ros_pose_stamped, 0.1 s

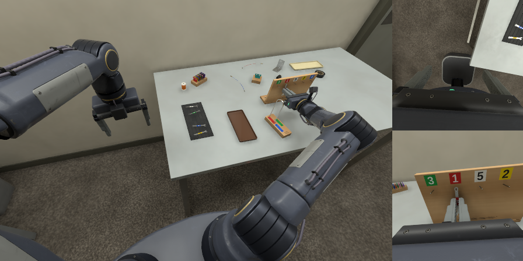R 561 -726 97, 98 -12 -15, -12 -99 0, 5. L 443 45 265, 0 0 -100, 0 -100 0, 110. Base. Camera 43 -29 680, 58 -22 -78, -35 -94 0
right_pose: {position: {x: 0.5608, y: -0.7258, z: 0.0969}, orientation: {x: 0.756, y: -0.045, z: 0.652, w: 0.038}}
right_gripper: {position: 0.0049}
left_pose: {position: {x: 0.4432, y: 0.0446, z: 0.2652}, orientation: {x: -1.000, y: 0.000, z: 0.001, w: 0.001}}
left_gripper: {position: 0.1100}
base: {forward: 0.0000, left: 0.0000, turn_left: 0.000}

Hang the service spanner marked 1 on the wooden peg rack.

right_pose: {position: {x: 0.5609, y: -0.7263, z: 0.0973}, orientation: {x: 0.756, y: -0.049, z: 0.651, w: 0.041}}
right_gripper: {position: 0.0219}
left_pose: {position: {x: 0.4432, y: 0.0446, z: 0.2652}, orientation: {x: -1.000, y: 0.000, z: 0.000, w: 0.000}}
base: {forward: -0.0001, left: -0.0002, turn_left: 0.000}
